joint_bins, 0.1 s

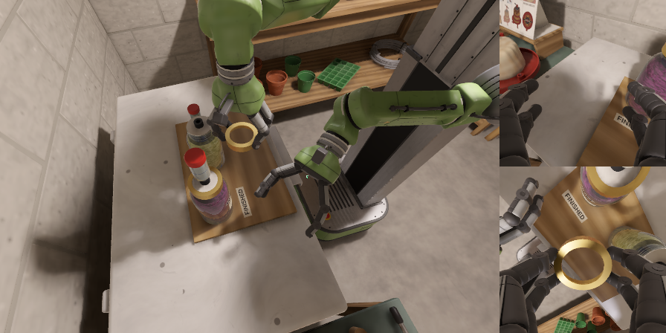R joints -32 32 55 16 134 128 -160, 560 107 204, 0 0 -100, 84 -55 0, 58, tips 19 -37 146, 18 37 146, -18 36 146, -18 -36 146. L joints -10 -45 54 87 114 62 -48, 512 277 134, 74 48 -47, 56 -83 2, 112, tips 18 64 147, 18 -64 147, -18 -64 147, -18 64 147. Torso joints 802. Base. Camera 618 427 586, -12 -52 -85, -96 27 -3

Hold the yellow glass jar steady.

135 138 121 125 128 128 122 89 128 128 128 128 128 128 128 128 128 128 128 128 122 126 126 126 126 115 137 227 128 128 128 128 128 128 128 128 128 128 128 128 127 128 128 128
